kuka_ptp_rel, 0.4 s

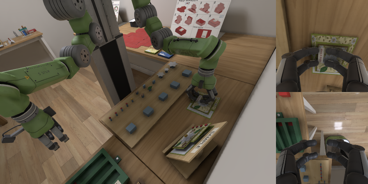R joints 56 -26 94 44 120 149 -117, 299 -515 911, 0 3 -100, -100 -1 0, 22, tips 18 -19 131, 18 19 130, -18 19 131, -18 -19 130. L joints -17 20 26 59 51 -129 -107, 566 33 803, 0 -7 -100, 99 15 -1, 14, tips 18 15 129, 18 -15 130, -18 -16 130, -18 14 129. Torso joints 680. Base. Camera 731 -429 1312, -60 43 -67, 70 69 -18

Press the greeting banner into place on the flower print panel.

R: PTP_REL {A1 -0.16, A2 0.15, A3 -0.07, A4 -0.09, A5 -0.07, A6 0.02, A7 0.12}
R: GRIP(21.8)
L: PTP_REL {A1 0.03, A2 0.34, A3 -0.69, A4 -0.33, A5 -0.64, A6 1.04, A7 -0.73}
L: GRIP(14.2)
L: SET_index({index_x 0.0, index_y -0.1, index_z 0.9})
